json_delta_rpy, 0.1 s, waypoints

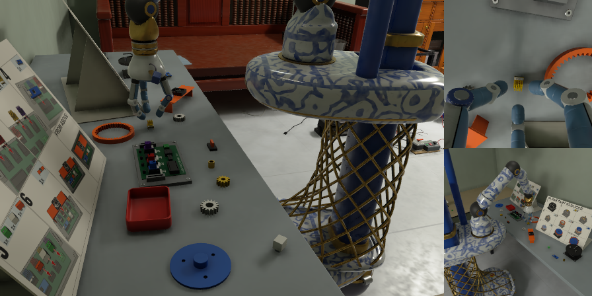R 477 169 49, -1 -1 -100, 100 -8 -1, 32, tips 0 -24 147, 21 12 147, -21 12 146. Base. Camera 290 1082 427, 0 -89 -46, -100 -1 3

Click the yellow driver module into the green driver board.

{"arm": {"position": {"x": -0.2, "y": -0.9, "z": -9.3}, "rotation": {"roll": 0.0, "pitch": 0.0, "yaw": -4.5}, "thumb": {"thumb_x": 0.0, "thumb_y": -0.1, "thumb_z": 0.0}, "index": {"index_x": 0.0, "index_y": 0.1, "index_z": 0.0}, "middle": {"middle_x": 0.2, "middle_y": 0.1, "middle_z": 0.0}}}
